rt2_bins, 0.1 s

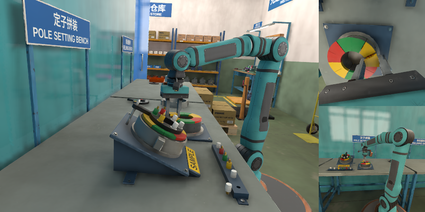R 396 358 80, 1 0 -100, 83 56 0, 37. Base. Camera 139 1194 321, 35 -91 -23, -93 -37 6

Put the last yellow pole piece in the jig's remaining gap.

0 127 128 128 128 128 128 196 128 128 128
